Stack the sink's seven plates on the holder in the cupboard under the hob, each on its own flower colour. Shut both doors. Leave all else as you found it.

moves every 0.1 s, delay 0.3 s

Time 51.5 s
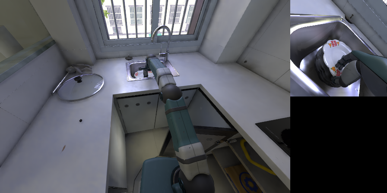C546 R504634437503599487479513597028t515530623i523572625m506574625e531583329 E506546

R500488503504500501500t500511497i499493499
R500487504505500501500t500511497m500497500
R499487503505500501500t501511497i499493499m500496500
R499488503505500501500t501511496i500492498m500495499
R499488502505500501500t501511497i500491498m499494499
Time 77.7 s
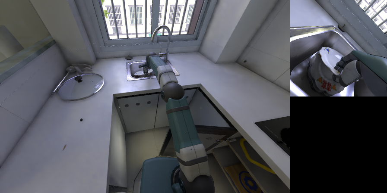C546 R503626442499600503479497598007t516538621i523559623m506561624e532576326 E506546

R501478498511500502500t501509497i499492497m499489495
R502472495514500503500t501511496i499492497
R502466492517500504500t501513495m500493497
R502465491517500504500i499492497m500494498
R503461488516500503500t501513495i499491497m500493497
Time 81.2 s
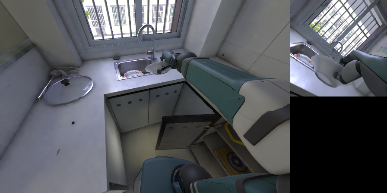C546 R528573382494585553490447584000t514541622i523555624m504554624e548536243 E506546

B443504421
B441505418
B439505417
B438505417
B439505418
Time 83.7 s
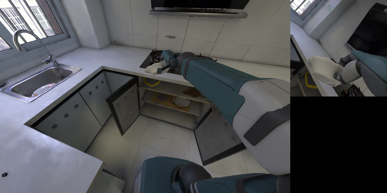C546 R528572382494585553490447584000t514540623i524553624m506554624e548536243 E506546

R501522497t502514495m499489493 B500500500
R502544494
R503556493
R503555493
R503555493501501500500
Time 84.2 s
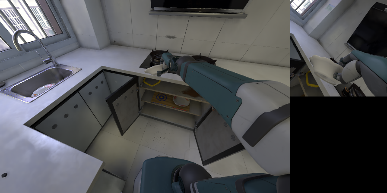C546 R528582381494585553490447584000t513539623i524553624m505554624e548536243 E506546

R504555494
R505555495502501501500
R506555496503502501500
R508554497504502500500
R510554499506502500500
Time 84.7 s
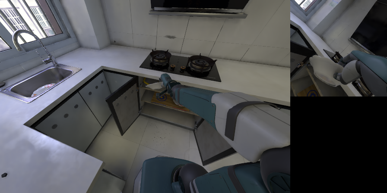C546 R530611378494584554491445583000t513539623i524553624m504554624e547535252 E506546

R512554500507503500500
R513554501508503501500t503514494m501488492
R514554503509504501500
R516554504510504501500
R516553505511504500500t503514495m499489493
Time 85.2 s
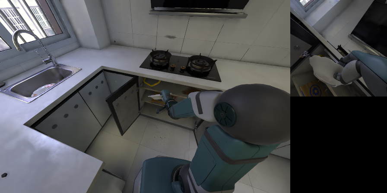C546 R535640377496578563495437578000t513539623i524553624m505554624e545539280 E506546

R515552507512504500500
R514552511512503500500
R514552515512503500500
R514551520512503500500
R512548525513503500500
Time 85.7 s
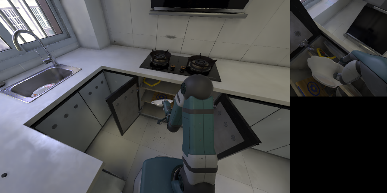C546 R543667381500565576500424565000t514539622i524553624m508554624e547566320 E506546

R510545530513502499500
R509541535513502499500
R508538539512501499500
R508535541511501500500
R507530542509501500500
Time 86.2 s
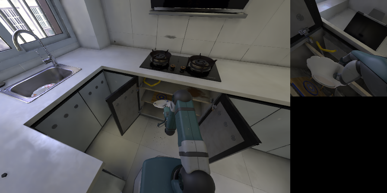C546 R549692396504547588502412547000t514539622i524553624m508554624e550603338 E506546

R506524542508501500500
R505518541506501500500
R504513540504500500500
R503509541
R503507542502500500500t504514495
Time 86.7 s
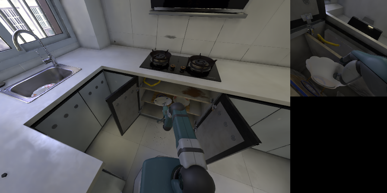C546 R552707418505533594502406533000t514539622i524553624m508554624e552630339 E506546

R503506542
R503506540500500500500
R502504534498500500500
R501504526497500500500
R501506520493500500500
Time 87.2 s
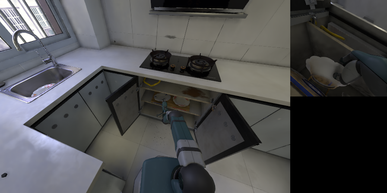C546 R554713439505531595502405530000t515539622i524553624m508554624e552647335 E506546

R501508516489500500500
R500507511488500501500
R500508505489500501500
R500509502489500501500
R500508501489500500500
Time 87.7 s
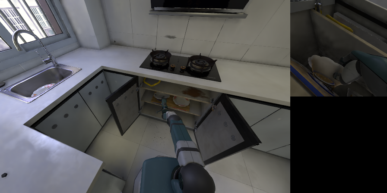C546 R554718448505544590503410544000t515539622i524552623m508553623e552651334 E506546

R500505501493500500500t504516495i497490496m498489494
hold
Rt504518494
hold
hold
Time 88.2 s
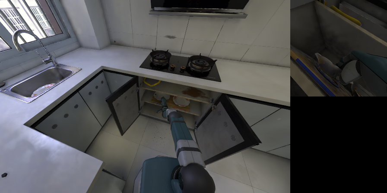C546 R554722449505556583503417556000t516538623i523551623m508551623e552645336 E506546

hold
R500499500500500500500t501510497i499495498m498495497
R500499499499500500500t500499500i500499500m500499500
Rt500498500i500502500m500502500
R500498498t500496500i500504500m501504500
R500499494t500495499i501508500m501510500
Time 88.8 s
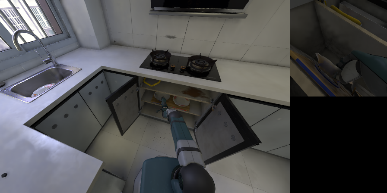C546 R554721449505556582503417556000t516537624i524552624m508551623e552645336 E506546

R500498490t500495499i500508501m500510501
R499498487t500496500i500506501m498507502
R499497485t499497500i500504501
R499497484t499500501m498501501
R499496483t500502501
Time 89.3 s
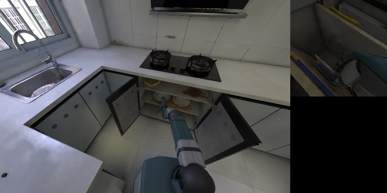C546 R554721445505557582503418556017t516529624i524561624m508562624e552640337 E506546

R499493479499500500500
R499489474t500502500
R498484467499500500500
R498481462499500500500
R499477462498500500500
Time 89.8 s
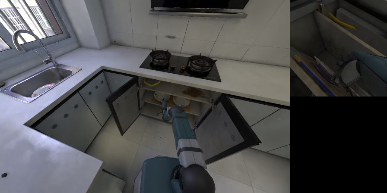C546 R554717434505557582503418557018t515530625i524563625m506563625e552630339 E506546

R501473464498500500500
R502467465497501500500
R503463465497501501500
R504458466496501501500
R504457467496501500500
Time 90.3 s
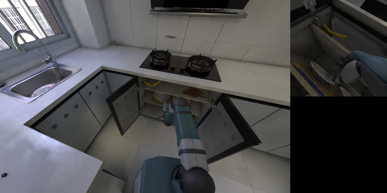C546 R553704415505560580504420560017t515530625i524563625m506563625e552609339 E506546

R504455468496501500500
R505455469496501500500
R505453470495502500500
R505452472495502501500
R505451474496502501500
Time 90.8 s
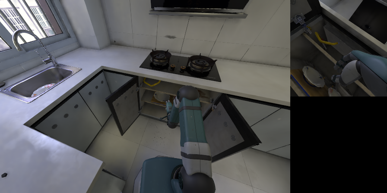C546 R556682397507566575506424565017t515530625i524563625m506563625e554581330 E506546

R506450477496502500500
R506449481496502500500
R506447484496502501500
R507447488496502501500
R507446490496502500500
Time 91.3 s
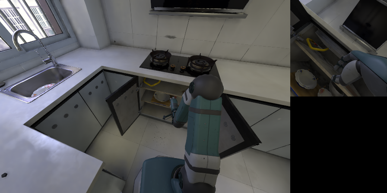C546 R558657384508571570508430571017t515530625i524563625m506563625e553553307 E506546

R508445494496502500500
R508445496496502500500
R508445497496502501500
R508445497496502501500
R508445497496502500500
